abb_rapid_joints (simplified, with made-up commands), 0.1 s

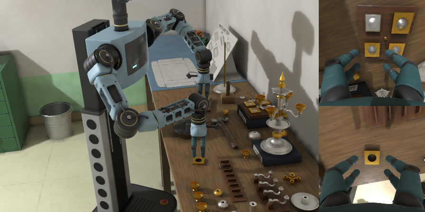R joints 42 33 -61 99 52 -94 127, 443 -128 65, 0 0 -100, 29 -96 0, 60, tips 19 -38 131, 19 38 131, -19 38 131, -19 -38 131. L joints 48 92 -80 129 70 -65 -34, 309 351 83, -1 0 -100, -24 97 0, 57, tips 19 37 131, 19 -37 131, -19 -37 131, -19 36 131. Torso joints 725. Base. Camera 898 -1430 967, -39 81 -45, 91 41 -6
T_ROB_R: MoveAbsJ [42.4,32.6,-61.1,98.6,51.6,-94.0,127.3], v10, fine, tool0;
T_ROB_R: g_MoveTo 59.6;
T_ROB_R: Set_thumb [18.8,-37.9,131.0];
T_ROB_R: Set_index [18.6,37.9,131.0];
T_ROB_R: Set_middle [-18.6,37.6,130.8];
T_ROB_R: Set_ring [-18.6,-37.9,131.1];
T_ROB_L: MoveAbsJ [47.9,91.6,-80.0,128.6,69.6,-64.9,-34.4], v10, fine, tool0;
T_ROB_L: g_MoveTo 56.9;
T_ROB_L: Set_thumb [18.7,36.5,131.2];
T_ROB_L: Set_index [18.6,-36.5,131.3];
T_ROB_L: Set_middle [-18.6,-36.8,131.4];
T_ROB_L: Set_ring [-18.6,36.3,131.1];
Set_torso [725.4];
Set_base [0.0,0.0,0.0];

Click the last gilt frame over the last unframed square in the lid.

T_ROB_R: MoveAbsJ [42.1,32.6,-61.3,98.2,51.3,-93.6,127.4], v20, fine, tool0;
T_ROB_R: g_MoveTo 59.5;
T_ROB_R: Set_thumb [18.8,-38.0,131.0];
T_ROB_R: Set_index [18.6,38.2,131.0];
T_ROB_R: Set_middle [-18.6,37.9,130.8];
T_ROB_R: Set_ring [-18.6,-38.4,130.8];
T_ROB_L: MoveAbsJ [47.9,91.5,-80.0,128.5,69.6,-64.9,-34.5], v10, fine, tool0;
T_ROB_L: g_MoveTo 56.7;
T_ROB_L: Set_thumb [18.7,36.5,131.3];
T_ROB_L: Set_index [18.6,-36.4,131.2];
T_ROB_L: Set_middle [-18.6,-36.6,131.4];
T_ROB_L: Set_ring [-18.6,36.4,131.1];
Set_base [0.0,0.2,0.0];
